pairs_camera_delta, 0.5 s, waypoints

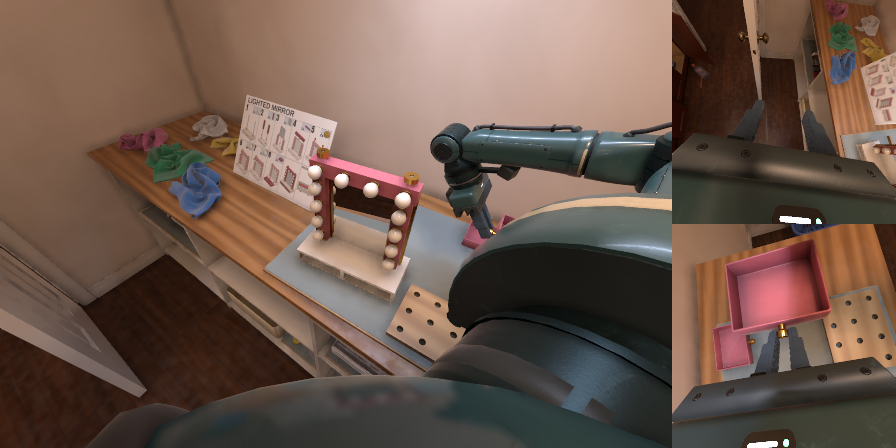R 328 12 575, 50 81 30, -57 57 -59, 14. L -470 5 165, -46 14 88, 76 -45 46, 54. Base. Head -35 44. Camera 604, 0 -72 -70

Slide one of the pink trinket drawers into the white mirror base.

R: position x=+0 y=+0 z=-1 rotation rx=-0.4 ry=+0.6 rz=-0.1 grip=-14 | L: position x=+0 y=+1 z=+0 rotation rx=+0.3 ry=+0.0 rz=-0.2 | base forward=-22 left=+51 turn_left=-3.6
